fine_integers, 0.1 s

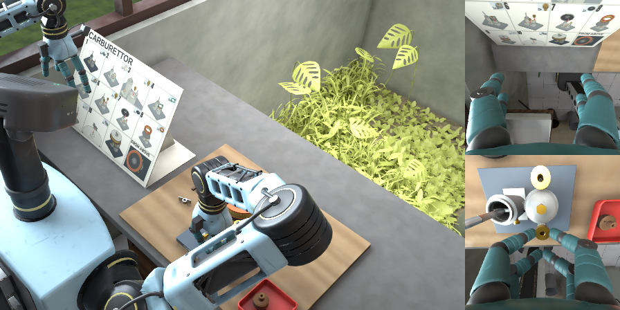R 364 -106 103, 0 -1 -100, -3 -100 1, 17, tips 18 -16 131, 19 17 131, -19 6 127, -19 -6 128. L 371 433 274, 0 0 -100, 0 -100 0, 112, tips 19 66 131, 19 -66 131, -19 -66 131, -19 66 131. Base. Camera -143 -593 1054, 55 48 -69, 69 -73 4
36365,-10560,10333,31343,-527,39,1712,1816,-1647,13061,1857,1685,13090,-1857,646,12743,-1857,-639,12756,37061,43280,27397,31399,0,-37,11170,1858,6608,13105,1857,-6613,13102,-1857,-6612,13102,-1857,6611,13103,0,0,0

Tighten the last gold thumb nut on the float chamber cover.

36386,-11071,10355,31147,3471,36,2323,1818,-2047,13060,1857,2090,13091,-1857,1049,12743,-1857,-1042,12756,37064,43253,27420,31407,1,-19,11170,1858,6609,13105,1857,-6613,13102,-1857,-6612,13102,-1857,6611,13103,-3,-8,0
